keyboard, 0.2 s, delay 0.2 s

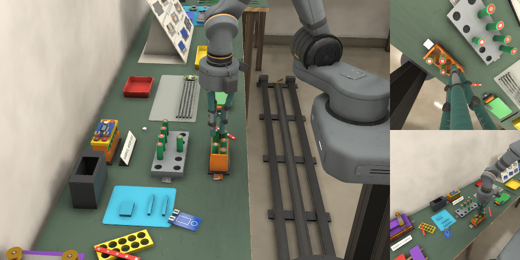R 59 671 1058, -1 100 1, -100 -1 9, 17. Base. Camera 762, 0 54 84, 100 0 0

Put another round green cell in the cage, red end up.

> f3 x17
